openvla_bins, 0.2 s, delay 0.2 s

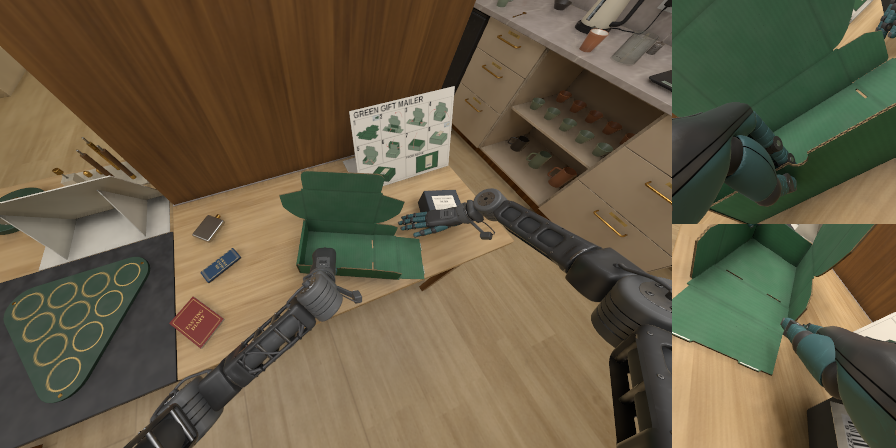R 330 37 796, 0 51 86, -97 -21 12, 29, tips 55 104 74, 27 143 97, 4 153 102, -17 145 97. L -20 134 686, 0 40 92, 2 92 -40, 0, tips 15 -37 123, 25 -48 125, 6 -50 125, -10 -43 55. Base. Head 0 60. Camera 1504, 0 -50 -87

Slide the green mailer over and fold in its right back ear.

118 138 121 128 128 128 79 128 128 128 128 128 128 128 128 128 128 128 128 128 128 128 128 128 128 1 128 128 128 128 128 128 128 128 128 128 128 128 128 128 128 128 128
